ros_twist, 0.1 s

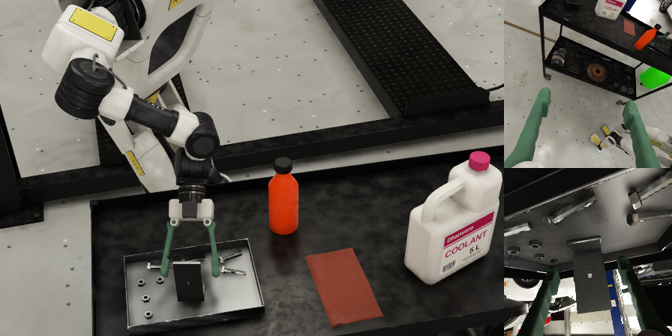R 560 -648 1015, 40 -68 -62, 86 51 0, 100. L 432 483 1250, 44 -60 -67, -66 -72 22, 124. Camera 1349 -1567 2253, -43 65 -62, 85 53 -3

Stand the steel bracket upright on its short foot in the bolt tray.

right_twist: {linear: {x: -0.047, y: 0.088, z: 0.144}, angular: {x: 0.00, y: 0.00, z: 0.00}}
right_gripper: {position: 0.100}
left_twist: {linear: {x: 0.000, y: 0.000, z: 0.000}, angular: {x: 0.00, y: 0.00, z: 0.00}}
left_gripper: {position: 0.124}
